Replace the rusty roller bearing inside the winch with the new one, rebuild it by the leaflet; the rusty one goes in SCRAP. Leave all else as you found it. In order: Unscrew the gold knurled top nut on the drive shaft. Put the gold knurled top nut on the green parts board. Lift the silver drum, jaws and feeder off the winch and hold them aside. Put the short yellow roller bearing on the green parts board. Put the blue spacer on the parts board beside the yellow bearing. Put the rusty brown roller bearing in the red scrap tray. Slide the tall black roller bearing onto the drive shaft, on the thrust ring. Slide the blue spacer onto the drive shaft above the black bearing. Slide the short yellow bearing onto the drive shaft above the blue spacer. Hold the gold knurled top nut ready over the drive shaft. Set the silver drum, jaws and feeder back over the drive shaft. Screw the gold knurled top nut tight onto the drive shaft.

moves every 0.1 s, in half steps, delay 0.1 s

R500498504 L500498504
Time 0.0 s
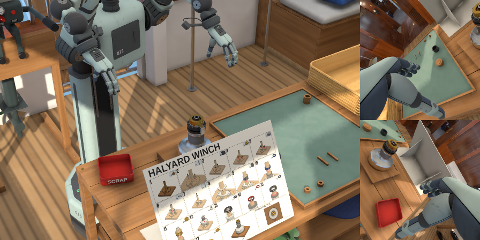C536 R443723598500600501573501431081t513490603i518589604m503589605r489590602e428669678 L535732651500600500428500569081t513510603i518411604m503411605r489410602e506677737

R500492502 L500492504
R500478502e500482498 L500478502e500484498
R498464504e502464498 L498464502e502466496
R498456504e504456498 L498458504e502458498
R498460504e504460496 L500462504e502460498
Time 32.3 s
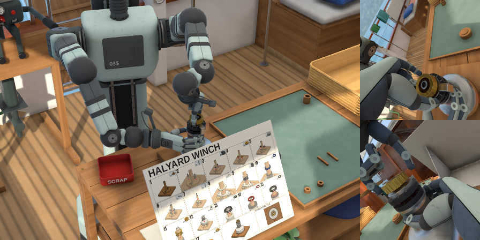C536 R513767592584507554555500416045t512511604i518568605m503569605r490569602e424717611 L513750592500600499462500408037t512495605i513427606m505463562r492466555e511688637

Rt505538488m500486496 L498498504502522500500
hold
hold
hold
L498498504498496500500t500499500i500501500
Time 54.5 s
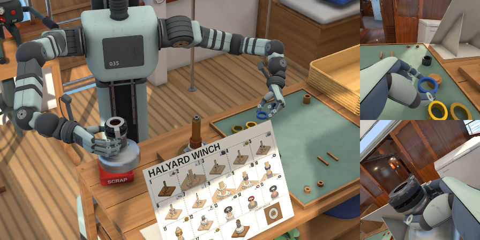C536 R456725536597507523523500403044t511511604i517567605m503568605r489569602e387703610 L578778634435560453441499581020t513484604i512440605m506462553r492464547e558760732

L512560512500500498500
L502536504
L498514500t501484497i501515496
L496502502
Rt505538488
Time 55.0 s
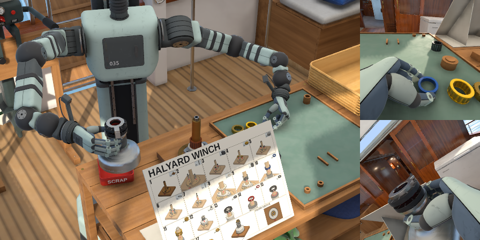C536 R456725536597507523523500403044t511511604i517567605m503568605r489569602e387703610 L582792637435560453441500581021t513484604i513439605m506462553r492464547e557761733

hold
Lt500488498i502512498
Lt500495499i501505499
L498498502500498500500t500501500i500499500
hold
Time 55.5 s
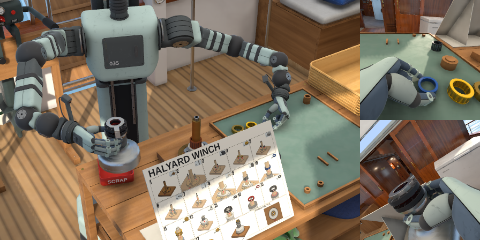C536 R456725536597507523523500403044t512511604i517567605m503568605r489569602e387703610 L582792637435560453441500581021t513484604i513439605m506462553r492464547e557761733

Lt500501500
Lt500501500i500499500
L498496502t500502500i500497500
L500484502t500506500i500493500m500501502r500501502
L500468504t500509500i500490500m500501505r500502505
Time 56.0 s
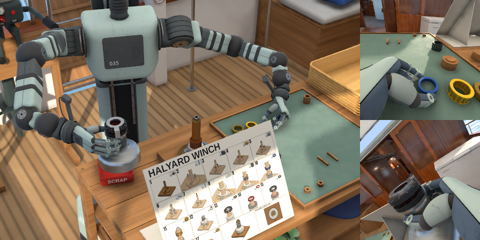C536 R456725536597507523523500403044t512511604i517567605m503568605r489569602e387703610 L582792637436560453440500580024t513486604i513437605m506462553r492464547e557761733

L494448502m500502506r500502506
L482436494500502500500m500501506r500501505e508492494
L454444476m500500505r500500504e502506490
L426464456
L408476444
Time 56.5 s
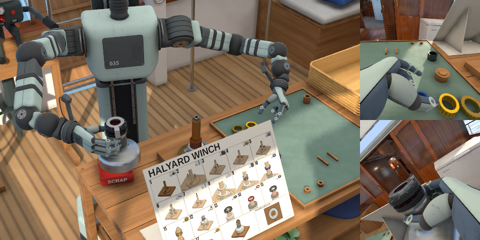C536 R456725536597507523523500403044t512511604i517567605m503568605r489569602e387703610 L578780635435560453441500581037t513495604i513427605m506464560r492466554e558760732

L398480440
L396482438e508512470
L394482438e516504460
L396482438e534474458
Rt506538488 L398482440e554430456
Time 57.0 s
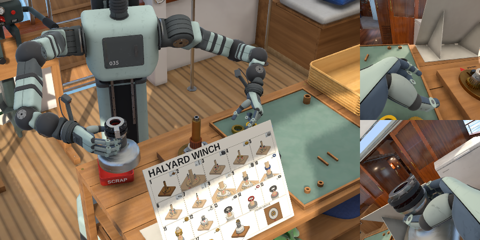C536 R456725536597507523523500403044t512511604i517567605m503568605r489569602e387702609 L551775618436560453441500581038t513495604i513427605m505463562r492466555e559763726

L416490452e552418454
L434496464e542418450
L446498468e538408444
L450500470e534374428
L460502474e520342410
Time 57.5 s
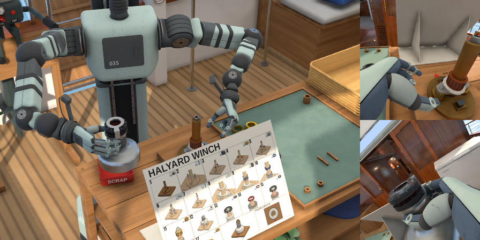C536 R456725536597507523523500403044t514511604i517567605m503568605r489569602e387702610 L530773604435560453441500581038t513495604i513427605m505463562r492466555e572742713

L468502480e502362410
L470500480e492410420
L466502480
Rt503538488 L466502482
L468500482
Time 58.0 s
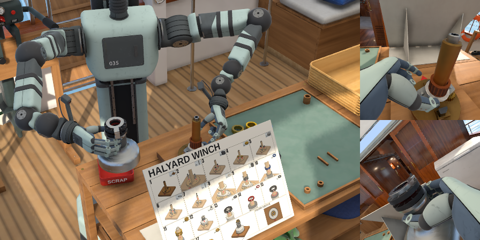C536 R456726536597507523523500403044t514511604i517567605m503568605r489568602e387702610 L520774597435560453441500581038t513495604i513427605m505463562r492466555e573713692

L476498488
L488496496
hold
L500498504
hold
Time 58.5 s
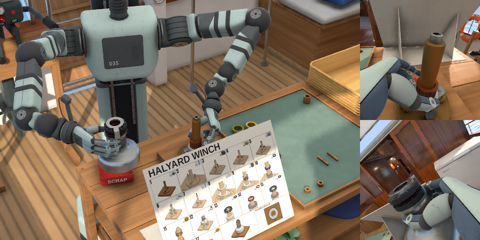C536 R456725536597507523523500403044t513511604i517567605m503568605r489569602e387702610 L515774593435560453441500581038t513495604i513427605m505463562r492466555e571709683

hold
Lt499497500i500502500
L498500504t499494500i500506500
Lt500491500i500509500
L498498506t500489500i500511500
Rt502538488 Lt500496500i500504500
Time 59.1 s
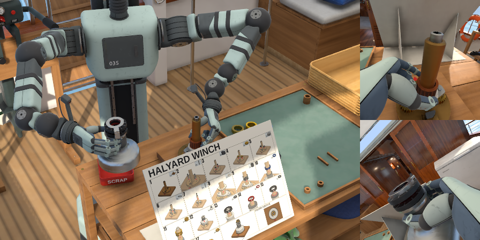C536 R456725536597507523523500403044t513511604i517567605m503568605r489569602e387702610 L515774593435560453441500581030t512491604i513432605m505463562r492466555e571710683

Lt501485497i502515497m500500498r500500498
Lt503472492i504527491m500500497
Lt504465487i505535486r500500498
Lm500500497r500500498
L498494502t504465486i505535485m500500497r500500498
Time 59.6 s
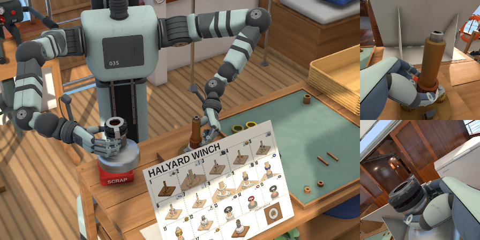C536 R456725536597507523523500403044t512511604i517567605m503568605r489569602e387702610 L515775594435560453441500581020t513483604i514439605m506463559r492466553e571710683

L498480502t503468488i504532487r500500498
L498462502t503473492i504527491m500500497r500500498
L498434502t502479494i504521494r500500498
L498408502t502485497i501516497m500500498r500500498
L496394502t502489498i498512498m500500498r500500498
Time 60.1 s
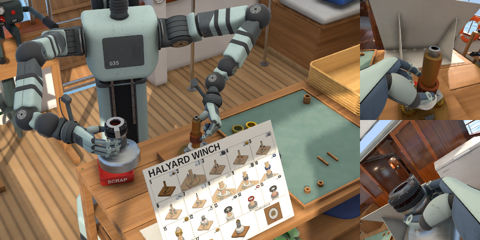C536 R456725536597507523523500403044t512511604i517567605m503568605r489569602e387702610 L515767594435560453441500581020t512483604i515439605m506463555r492466550e570706687

L494392502t502491498i499510498r500499498e484454528
L490398502502500498500t502492499i501509499m500499498e488470518
L482408500502500496500t502493499i501508499m500499499e486474498
L454434492506498492500t501490499i502511498r500499499e472452462
L424464484508498488500t501487498i502513497e444424426
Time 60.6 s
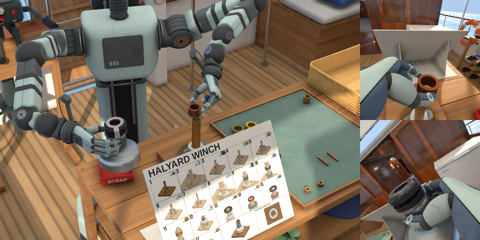C536 R456725536597507523523500403044t512511604i517567605m503568605r489569602e387702610 L513740593436561453441500581022t513485604i512438606m506463553r492465548e567695694

L396490478510500484500t501485498i502514497e410402406
L382506476512500484500t501485497e382402398
L380526478512500484500t501484497i502514497e370426398
L386542478510500486500t501486497
L398558480508500488500t500487497i501513497
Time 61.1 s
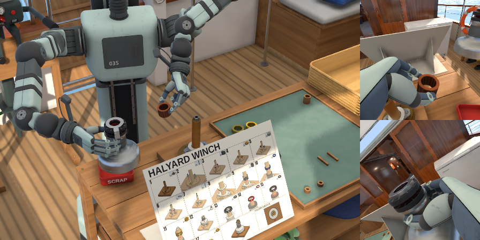C536 R456726536597507523523500403044t512511604i517567605m503568605r489569602e387702610 L486739587445574460441500581021t513484605i512439605m506462553r492464547e542673670

Rt505538488 L406570482506500490500i501512498
L408576482504500492500t500488498
L412576482504500492500
L414574484504500492500
L422568486504500492500t501489498i502511497
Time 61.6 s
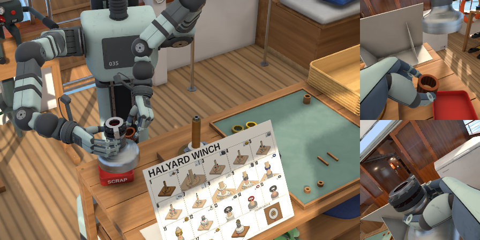C536 R456725536597507523523500403044t512511604i517567605m503568605r489569602e387702610 L460758581452581465441500581021t513484605i512439606m506462553r492464547e508674648

L444550492504500494500t500490498i501509498
L468530496t500491499
L488512500t500488498i501511498
L500500502500500500500t501483496i502516496
L502498504
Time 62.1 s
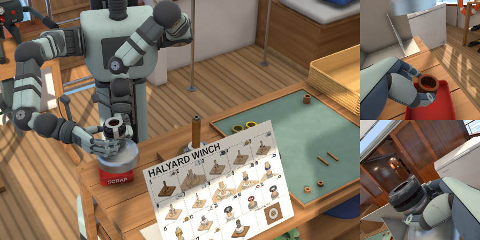C536 R456725536597507523523500403044t512511604i517567605m503568605r489569602e387702610 L446771579456584468441500581022t512485605i512439605m506462553r492464547e491683640

hold
hold
Lt501485497
L504496502i502515497
Lt501486497
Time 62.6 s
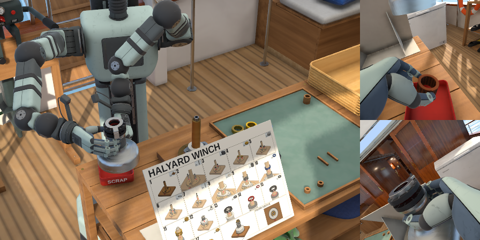C536 R456725536597507523523500403044t512511604i517567605m503568605r489569602e387702610 L446771579456584468441500581021t512484604i512439605m506462553r492464547e491683640

L504496504i502514497
Lt501487498
L502498504t501488498i503513497
hold
L500504496t501488498i502512498
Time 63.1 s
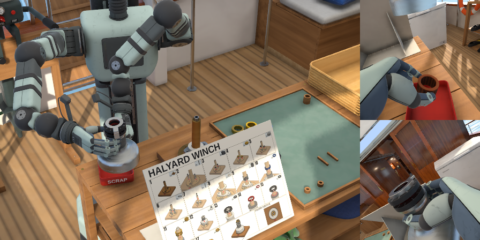C536 R456725536597507523523500403044t512511604i517567605m503568605r489569602e387702610 L446771579456584468441500581021t512484605i512439605m506462553r492464547e492683640

L500512484t501485497i501513497
L498528466t501483496i501516496
L494546444
L494558446t501485497i502515497e494572460
L498562468t501486497i502514497e506574462
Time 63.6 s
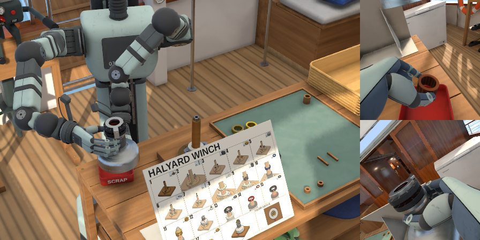C536 R456725536597507523523500403044t512511604i517567605m503568605r489569602e387702610 L445777571456584468441500581021t512484604i512439605m506462553r492464547e490690636

L502552488i502513497e504558472
L502540500t501488498i502511498
L500528504t500490498i501509498
L500510502t500506502i499492502m500501510r500502508
Li499490502r500502509
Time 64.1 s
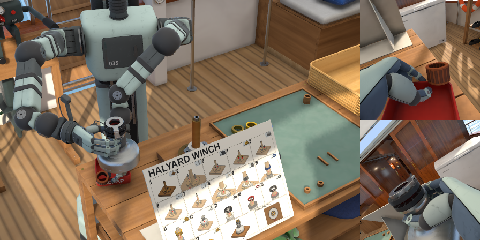C536 R456725536597507523523500403044t512511604i517567605m503568605r489569602e387702610 L445790566456584468441500581004t513473602i514450603m506462553r492464547e490702630

Li499491502
Lm500500502
Li500499500m499500501
Lt500501500
hold
hold
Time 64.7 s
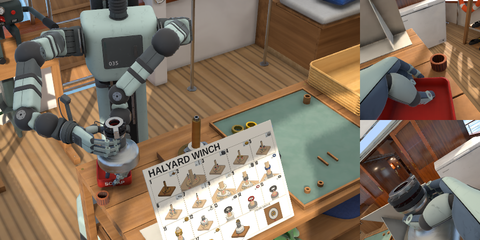C536 R456725536597507523523500403044t512511604i517567605m503568605r489569602e387702610 L445790566456584468441500581017t513481605i513440605m505464563r492466556e490702630

R502496506 L502484504t500501500r500500499
L500470504500502500500t500505500i500496500
L500452500502506498500t500508500i500492500
L498440492502510494500t500511500i500490500
L494454472504516490500t500510500i500490500
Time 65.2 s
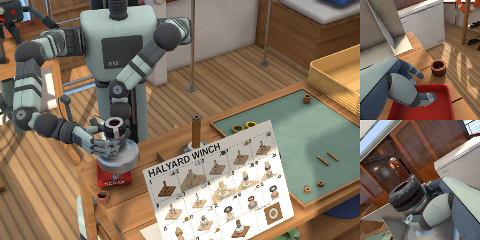C536 R456726536597507523523500403044t512511604i517567605m503568605r489569602e387702610 L445783565456585470443500582025t513486605i513435605m505464563r492466555e491698631

L488480452508522488500m501500500
L484502438508526486500
L482510434508528484500e476554482
L486510450506522486500e480554484
L494506470502516492500e484540488
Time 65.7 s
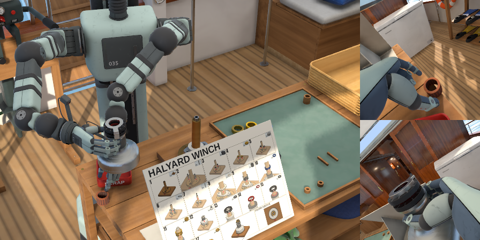C536 R456726536597507523523500403044t512511604i517567605m503568605r489569602e387702610 L441781550463592485463500593037t513495605i513427605m506464563r492466555e488701630

L498500488500508496500e490524494
hold
hold
hold
hold
hold
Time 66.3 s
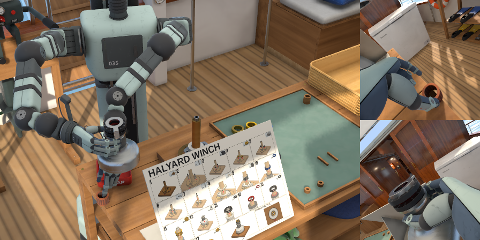C536 R456726536597507523523500403044t512511604i517567605m503568605r489569602e387702610 L440782548465593488467500595037t513495605i513427605m506464563r492466555e486706629

hold
L502510504
L502522504
L502530504
L502530504
L502530504e504536492
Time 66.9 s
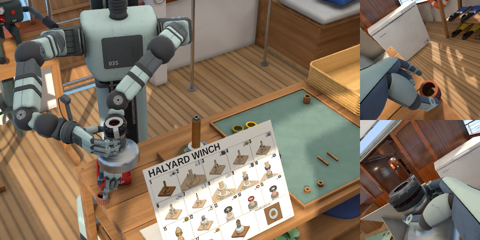C536 R456726536597507523523500403044t512511604i517567605m503568605r489569602e387702610 L440786547465593488467500594037t513495605i513427605m506464563r492466555e486709628

L502524504e506534492
L504512504
hold
L502498504
hold
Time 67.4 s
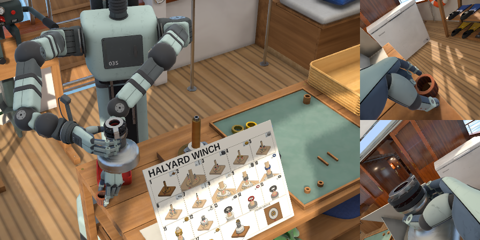C536 R456726536597507523523500403044t512511604i517567605m503568605r489569602e387702610 L440792548465593488467500594037t513495605i513427605m506464563r492466555e487713627

Lt500499500i500501500
Lt500496500i500505500
Lt500492500i500508500
Lt500490500i500511500
Lt500490500i500505500
Lt500497500i500505500
